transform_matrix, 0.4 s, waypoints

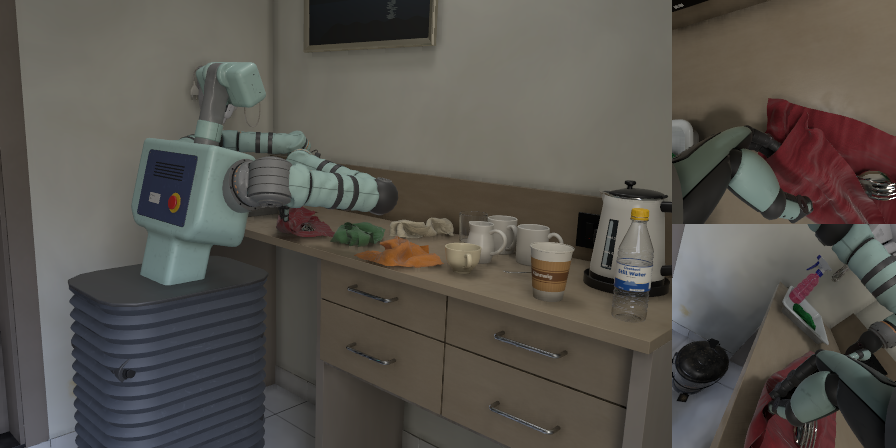R 400 64 896, 1 3 -100, 37 93 3, 0, tips 12 32 104, 18 40 105, 4 39 106. L 548 185 908, -61 -47 -64, -50 -39 77, 50, tips 13 -8 104, 17 -70 105, 4 -71 106. Base. Camera -797 -1386 1259, 68 70 -20, 72 -70 2
right matrix: -0.928 0.373 0.005 0.400 0.373 0.927 0.027 0.064 0.005 0.027 -1.000 0.896; gripper: 0.000; thumb: 0.012 0.032 0.104; index: 0.018 0.040 0.105; middle: 0.004 0.039 0.106
left matrix: 0.613 -0.503 -0.609 0.548 -0.790 -0.394 -0.470 0.185 -0.003 0.769 -0.639 0.908; gripper: 0.050; thumb: 0.013 -0.008 0.104; index: 0.017 -0.070 0.105; middle: 0.004 -0.071 0.106
base: 0.000 0.000 0.000

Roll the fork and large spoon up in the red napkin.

right matrix: -0.928 0.374 0.006 0.399 0.374 0.927 0.027 0.065 0.005 0.027 -1.000 0.897; gripper: 0.001; thumb: 0.016 0.057 0.092; index: 0.015 0.021 0.095; middle: 0.004 0.029 0.100
left matrix: 0.614 -0.504 -0.608 0.549 -0.790 -0.394 -0.470 0.183 -0.003 0.768 -0.640 0.909; thumb: 0.012 -0.007 0.104; index: 0.018 -0.071 0.106
